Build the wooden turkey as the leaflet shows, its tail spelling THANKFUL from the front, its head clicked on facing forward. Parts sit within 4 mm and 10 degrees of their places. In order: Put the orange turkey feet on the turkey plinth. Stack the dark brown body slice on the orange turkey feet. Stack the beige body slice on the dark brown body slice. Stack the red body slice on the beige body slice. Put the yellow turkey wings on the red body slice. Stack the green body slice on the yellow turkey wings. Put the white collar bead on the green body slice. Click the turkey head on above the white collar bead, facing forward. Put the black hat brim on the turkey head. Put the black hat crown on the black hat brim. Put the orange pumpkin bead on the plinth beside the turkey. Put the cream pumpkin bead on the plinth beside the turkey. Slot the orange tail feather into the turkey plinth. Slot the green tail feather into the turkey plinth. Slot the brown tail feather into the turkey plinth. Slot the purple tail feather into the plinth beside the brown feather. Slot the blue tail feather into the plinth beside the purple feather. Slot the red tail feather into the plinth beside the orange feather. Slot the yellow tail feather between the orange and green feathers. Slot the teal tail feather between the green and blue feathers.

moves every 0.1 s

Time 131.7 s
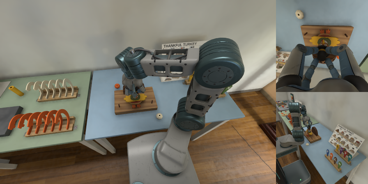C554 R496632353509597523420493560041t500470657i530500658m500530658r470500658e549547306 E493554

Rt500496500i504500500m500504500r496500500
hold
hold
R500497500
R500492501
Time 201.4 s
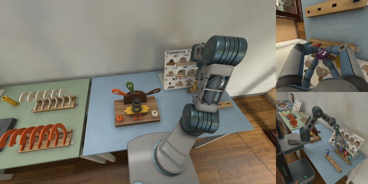C554 R626655387553585506432538563041t500470657i531500657m500530657r469500657e571557332 E493554

hold
hold
hold
R500501500501499500500
R501503500
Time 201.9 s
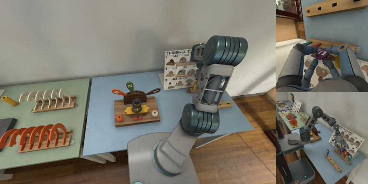C554 R626656387553585507431537562041t500470657i531500657m500530657r469500657e571557332 E493554

R502504499e505502498
R502504499
R502502499501500500500
R500501501
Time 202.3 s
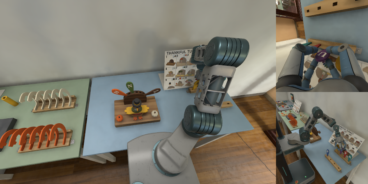C554 R627657387553584508431537563041t500470657i531500657m500530657r469500657e573558332 E493554

hold
Rt500504500i496500500m500496500r505500500
hold
Ri496500500r505500500
Rt500504500i496500500m500496500r505500500
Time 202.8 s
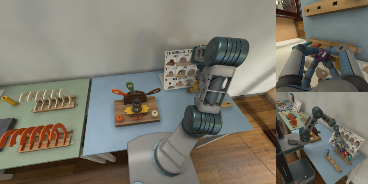C554 R627657387553584508431537563034t500474657i527500657m500527657r474500657e573558332 E493554

Ri496500500r505500500
Rt500504500i496500500m500496500r505500500
Rt500504500i496500500m500496500r505500500
Rt500504500i496500500r505500500
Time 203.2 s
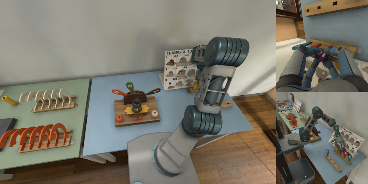C554 R627657387553584508431537563026t500478657i523500657m500523657r479500657e573558332 E493554

Rt500504500i496500500m500496500r505500500
Rt500504500i496500500m500496500r505500500
Rt500504500i496500500r505500500
Rt500499500i495500500m500496500r500500499
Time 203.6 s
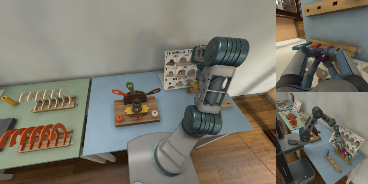C554 R627657387553584508431537563018t500482657i519500657m500519657r483500658e573558332 E493554

Ri495500500m500496500r500500499
Rt500501500i499500500m500501500r502500499
Rt500505499i494500497m500496498r509500497
Rt500509497i489500494m500490495r514500494
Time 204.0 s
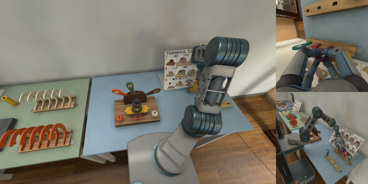C554 R627657387553584508431537563016t500483657i516500658m500517657r484500658e573558332 E493554

Rt500510495i485500491m500485492r517500491
hold
Rm500487493
Rm500488494r515500492
hold
R500499500
R500496500
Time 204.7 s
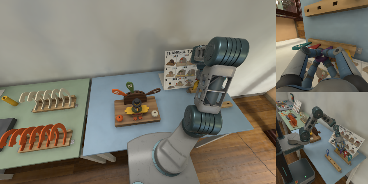C554 R627657387553584508431537563013t500484657i515500657m500516656r486500657e573558332 E493554

R499492499
R499485497500500501500
R497479493500500502500
R490474484499500505500
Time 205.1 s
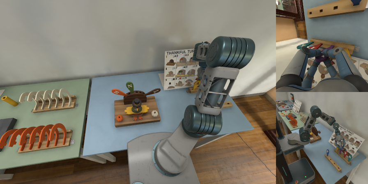C554 R626650385551585508431536563013t500484657i515500656m500516656r486500657e572555327 E493554

R481473478499500508500
R469475477499500510500i487501494m501488494r516501492
R458479480499500511500
R450483486499500512500
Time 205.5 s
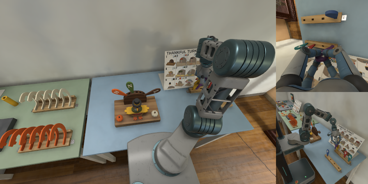C554 R611640376539592508426526562013t500484657i515500657m500516656r486500657e569549312 E493554

R447485491498500512500
R446487494498500512500
R445488495498500513500
R444488495498500513500
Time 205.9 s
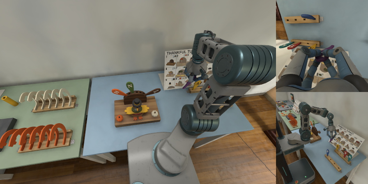C554 R587635374522597507422513562013t500484657i515500657m500516656r486500657e564547304 E493554

R444487495498500513500
R444487495497500513500
R445487495497500514500i487501493m501488494r516501491e499500494
R445487494497500514500i487501493m501488494r516501491
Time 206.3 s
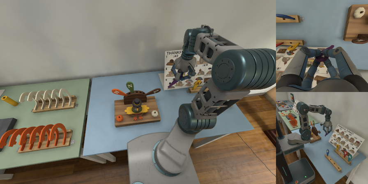C554 R563629372504600504421501562013t500484657i515500657m500516656r486500657e562547299 E493554

R446487493497500514500i487501493m501488494r516501491
R446490489497500513500t500509495i487501493m501488494r516501491
R449493485497500513500i488501493m502488494r516501491
R456499479496500513500i488501493m502488494r516501491
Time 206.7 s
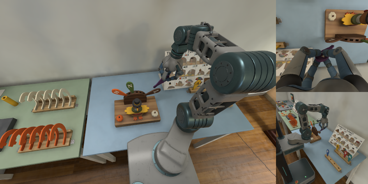C554 R541625366487599501422490562013t500484656i515500657m500516656r486500657e560547297 E493554

R465505477496500511500i488501494m502488494r516501491
R475509481498500508500i488501494m502489494r516501491
R484509488499500505500i488501494m502489494r516501491
R491507494i488501494m502489494r516501491
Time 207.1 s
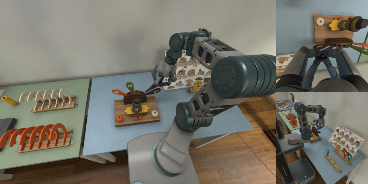C554 R531628360478598498423484562013t500484656i516500657m500516656r486500657e560547294 E493554

R495505498i488501494m502489494r516501491
Ri488501494m502489494r516501491
R499501500i488501494m502489494r516501491
Ri488501494m502489494r516501491
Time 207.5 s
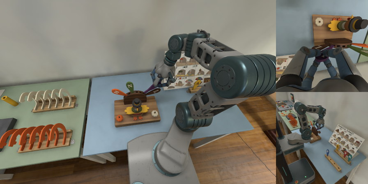C554 R530630359478598498423484562013t500484656i516500657m500516656r486500657e560547294 E493554

Ri488501494m502489494r516501491
Ri488501494m502489494r516501491
Ri488501494m502489494r516501491
Ri488501494m502489494r516501491
Ri488501494m502489494r516501491
Ri488502494m502489494r516501491
Ri487502494m502489494r516501491
Ri487502494m502489494r516501491
R499500500500499500500i487502494m503489494r516502491
R499501500501499500500i487502494m503489494r516502491
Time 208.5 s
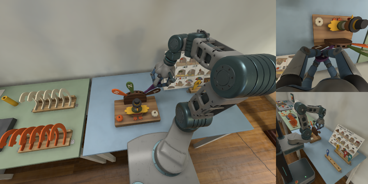C554 R530630359478598498423484561013t500484656i515500657m500516656r486500657e560547295 E493554

R498503500502499501500i487502493m503489494r516502491
R497504500502498501500i487502493m503489494r516502491
R496505499i487502493m503489494r516502491
R494505499i488502494m503489495r516502491
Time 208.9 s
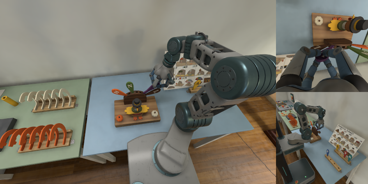C554 R528632359477597499422482560013t500484656i515500657m500516656r486500657e560547294 E493554

R495504500i488502494m503489494r516502491
R497503500t501509496i487502494m503489494r516502491
Rt501509496i487502494m503488494r516502491
Rt501509496i487502493m503489494r516502491
Rt501509496i487502493m503489494r516502491
Rt501509496i487502493m503489494r516502491
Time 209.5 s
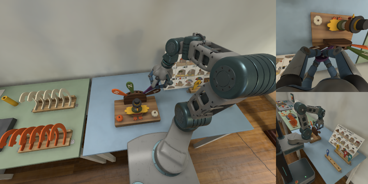C554 R527633359477597499422482560013t500484657i515500657m500516656r486500657e559547295 E493554

Rt501509496i488502494m503489495r516502491
R499501500i488502494m503489495r516502491
R497503499t501509495i488502493m503489494r516502490
R494506499t501509495i487502493m503488494r516502491
R493507499t501509495i487502493m503488494r516502491
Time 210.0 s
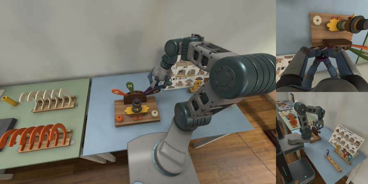C554 R526634359477597500422482560013t500484656i515500657m500516656r486500657e559547295 E493554

R493506499t501509496i487502494m503489494r516502491
R495504499t501507497i491501496m502491496r513501494
Rt500502499i497501499m501497499r504501498
Rt500499500i501500500m500501500r499500500
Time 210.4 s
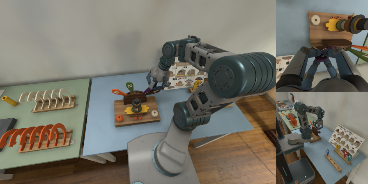C554 R524636359477597500422482560013t500484657i516500657m500516656r485500657e558547296 E493554

Rt500497500i503500500m500503500r497500500
Rt500495500i505500500m500505500r495500500
Rt500487500i513500500m500513500r486500500
Ri513500500m500514501r486500500
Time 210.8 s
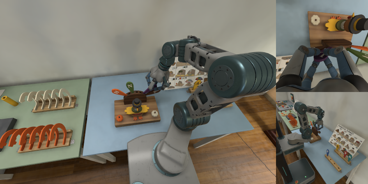C554 R524636359477597499422482560026t500477657i521500657m500521657r479500657e559547296 E493554

Rt500493501i509500500m500508501r491500500
Ri503500500
Rt500501500
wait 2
R504496501
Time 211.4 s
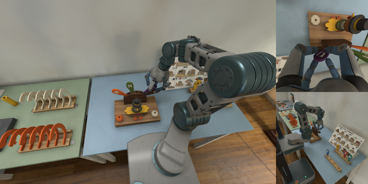C554 R524636359477597499422482560040t500471657i530500657m500530658r470500657e558547296 E493554

R509492501499501499500
R516486502
R523482502499501499500
R532485500499501498500
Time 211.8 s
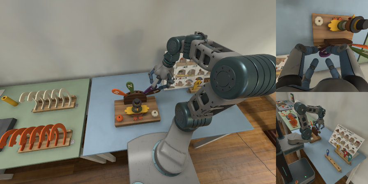C554 R530630359478598499422483561040t500471657i530500657m500530658r470500657e560547294 E493554

R541493497499501496500t500499500i501500500m500501500r499500500
R547502494500500494500
R552509492500500493500
R554512491500500492500
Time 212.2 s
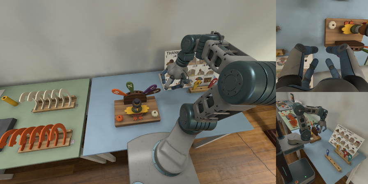C554 R550630357485599499422489561042t500470657i531500657m500530658r469500657e563548289 E493554

R555512491501500491500
R555512491501500491500
R555512490501500491500
R555512490501500491500
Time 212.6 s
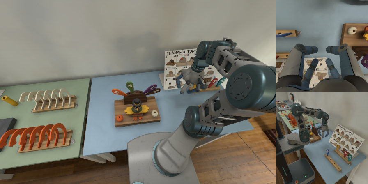C554 R574635353496600499421497561042t500470657i531500657m500530658r469500657e566548285 E493554

R554513491501500491500
R555513491501500491500
R555513491501500491500
R554514491502500490500
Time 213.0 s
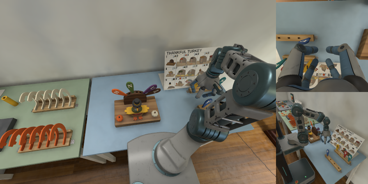C554 R597641348507600501421505561042t500470657i531500657m500531658r469500657e570547286 E493554

R550516492502500490500
R539518494502500488500
R526520497502500485500
R511521499502500483500e500500509
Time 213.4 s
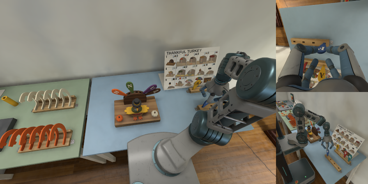C554 R615648345523597503423516561042t500470657i531500657m500530658r469500657e572547289 E493554

R500520500502500482500e498500511
R497515500502500485500e497500511
R497510500502500490500e497500509
R499505500501500495500e499500506
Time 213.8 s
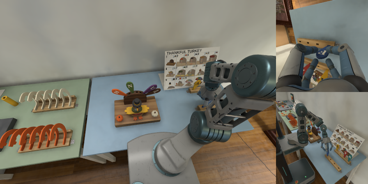C554 R615655345542591505427530562042t500470657i531500657m500531658r469500657e572547293 E493554

hold
hold
R499500501
hold
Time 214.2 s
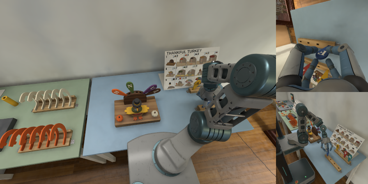C554 R615655345543590505428531562042t500470657i531500657m500531658r469500657e572547294 E493554

hold
hold
R501502500
R502504500501499500500
R502504500
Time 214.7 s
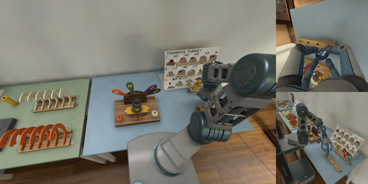C554 R616656345543590506428530562042t500470657i531500657m500531658r469500657e572547294 E493554

R501504499e504501501
Re504501500
hold
hold
Rt500504500i495500500m500495500r505500500
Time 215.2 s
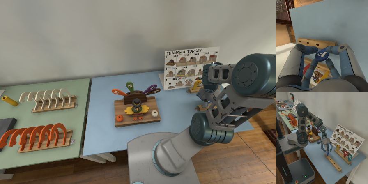C554 R616657345543590506427530562042t500470657i531500657m500531658r469500657e573547295 E493554

hold
Rt500504500m500495500r505500500
Rt500504500i495500500m500494500r505500500
Rt500504500i495500500m500495500r505500500
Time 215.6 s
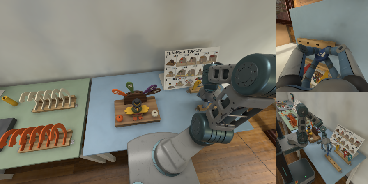C554 R616657345543590506427530562031t500475657i526500657m500525658r475500657e573547295 E493554

Rt500504500i495500500m500495500r505500500
Rt500504500i495500500m500494500r505500500
Rt500504500i495500500m500494500r505500500
Rt500504500i495500500m500494500r505500500
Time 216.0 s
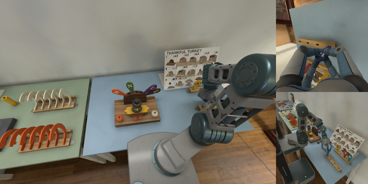C554 R616657345543590506427530562020t500480657i520500657m500518658r481500658e573547295 E493554

Rt500504500i495500500m500494500r505500500
Rt500505500i500500499m500499499r505500500
Rt500501499i497500498m500496498r503500498
Rt500504497i490500495m500490494r508500495
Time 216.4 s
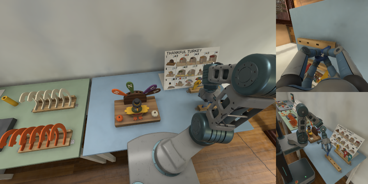C554 R616657345543590506427530562015t500482658i518500657m500516658r484500658e573547295 E493554

Rt500508495i484500493m500484492r514500492
Rt500509495i484500492m500484491r514500492
hold
Ri486500493m500485492r513500493
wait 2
R500497500
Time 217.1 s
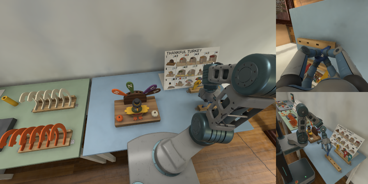C554 R616657345543590506427530562012t500484656i516500657m500514657r485500656e573547295 E493554

R499493500
R496487500e502499487
R491482501500500501500e504499482
R480480500500500503500e503500481
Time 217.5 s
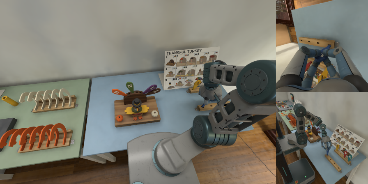C554 R613651346542590507427529562012t500484656i516500657m500515657r485500656e574547290 E493554

R466480502499500504500e503500481
R456480503499500506500e502500485
R451480502499500507500
R448480502499500507500
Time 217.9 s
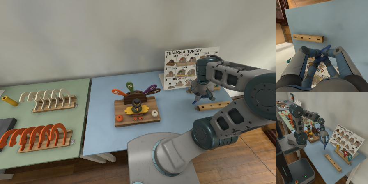C554 R594642347535594506425524561012t500484656i516500657m500515657r485500656e575547282 E493554

R447481502498500508500
R447481502498501508500
R448481502498501508500
R447481502498500508500
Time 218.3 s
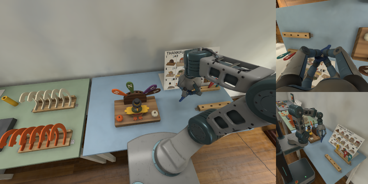C554 R571634347524597505423516562012t500484656i516500657m500515657r485500656e575547281 E493554

R447481503499500508500
R447481503499500508500
R447481503498500508500
R447481503498500508500
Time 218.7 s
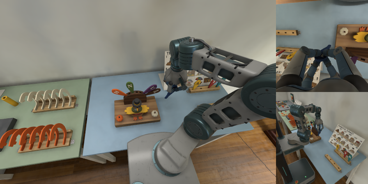C554 R551627349515599504422510562012t500484656i516500657m500515657r485500656e574548285 E493554

R447481503498500508500
R448482506498500508500
R450484510498500508500
R457490516498500507500t500507497i485500492m501485492r512500494
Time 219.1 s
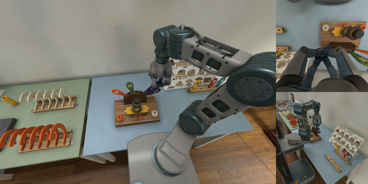C554 R529619351505600501421503561012t500484656i516500657m500515657r485500656e568547293 E493554

R466497519499500506500
R477504516499500505500
R486508510m501485492
R494508505500500502500m501485492
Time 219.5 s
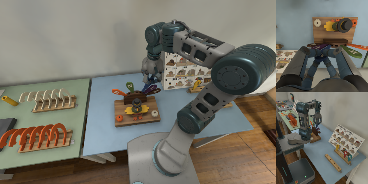C554 R518620357499600500421499561012t500484656i516500657m500514657r485500656e562547300 E493554

R497506502m501485492
Rm501485492
Rm501485492
Rm501485492
Rm502485492
Rm502485492
Rm502485492
Rm502485492
Rm502485492
Rm502485492
Rm502485492
Rm502485492
R499500499m502485492
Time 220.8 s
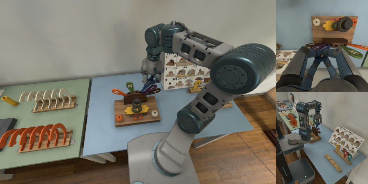C554 R518621358498600500421498561012t500484656i516500657m500514657r485500656e561547300 E493554

R497501499m502485492
R496504499500500501500m502485492
R495506500m502485492
R497506500m502485492
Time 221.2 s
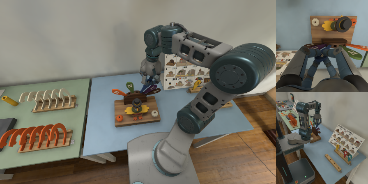C554 R516623358497600500421498561012t500484656i516500657m500514657r485500656e561547301 E493554

R497505499m502485492
Rm502485492
Rm502485492
Rm502485492
Rm502485492
R500500500m502485492
R499502500m502485492
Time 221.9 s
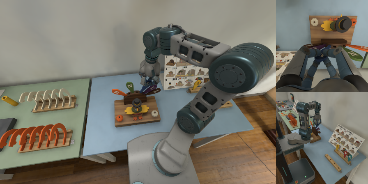C554 R515624357497600500421498561012t500484656i516500657m500514657r485500656e561547301 E493554

R498504500m502485492
R496507500m502485492
R496509499m502485492
R496508499m502485492
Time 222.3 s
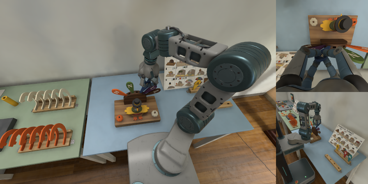C554 R514627357497600500421498561012t500484656i516500657m500514657r485500656e560547302 E493554

R497505500t500505497i488500494m502489494r509500495
Rt500502499i496500498m501496498r503500498
R499501500t500499500i501500500m500501500r499500500
Rt500497500i503500500m500503500r497500500
